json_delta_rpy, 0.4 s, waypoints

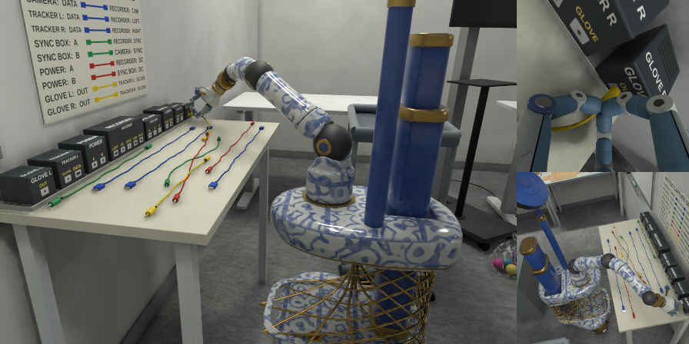R 645 -444 831, 70 -2 -71, 33 -88 35, 1, tips 0 -9 133, 5 3 130, -8 6 134. Base. Camera 75 1070 1156, 18 -92 -35, -98 -19 1

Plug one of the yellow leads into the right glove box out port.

{"arm": {"position": {"x": -1.3, "y": -0.1, "z": 0.2}, "rotation": {"roll": 0.2, "pitch": 0.4, "yaw": 0.1}, "grip": 0.03, "thumb": {"thumb_x": 0.0, "thumb_y": -3.8, "thumb_z": -0.9}, "index": {"index_x": 6.0, "index_y": 3.2, "index_z": 1.1}, "middle": {"middle_x": -2.5, "middle_y": -0.3, "middle_z": -1.9}}, "base": {"forward": 0.1, "left": -0.1, "turn_left": 0.0}}
